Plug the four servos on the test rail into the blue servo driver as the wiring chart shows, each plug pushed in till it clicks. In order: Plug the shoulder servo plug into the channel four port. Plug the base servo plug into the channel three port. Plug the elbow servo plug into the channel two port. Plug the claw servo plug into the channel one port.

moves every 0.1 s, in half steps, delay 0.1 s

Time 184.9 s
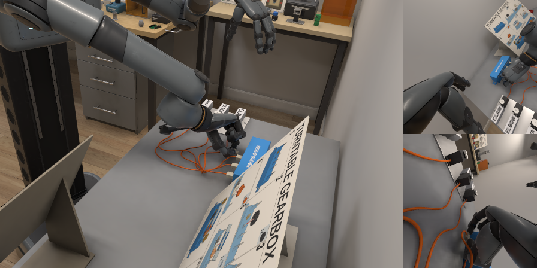C533 R534638446558579478553485583001t516532608i525555609m506545563r486543556e430545429 L539579496501600500429500570096t517513622i529394623m506393625r482393621e495587579

R497508500
R497508500
R500508500
R501508499
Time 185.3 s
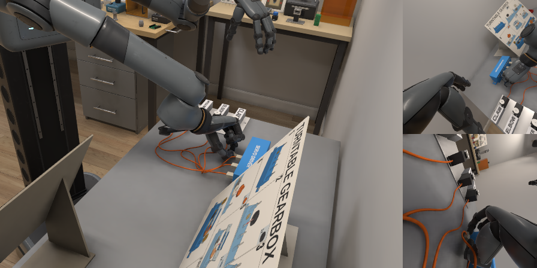C533 R534639446557579478553485583001t516532608i525555609m506545563r486543556e430546429 L539579496501600500429500570096t517513622i529394623m506393625r482393621e495587579

R500508500
R500508500t503513494i499489493r500500501
R499510499t504515493i499487492
R501500499t505517492i499485490
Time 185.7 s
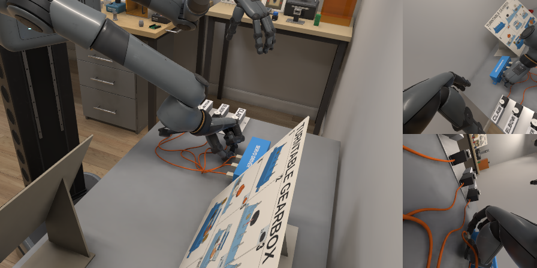C533 R534640446557579478553485583001t515532608i525555609m506545563r486543556e430547429 L539579497501600500429500570096t517513622i529394623m506393625r482393621e495587579

R501498499
hold
hold
hold
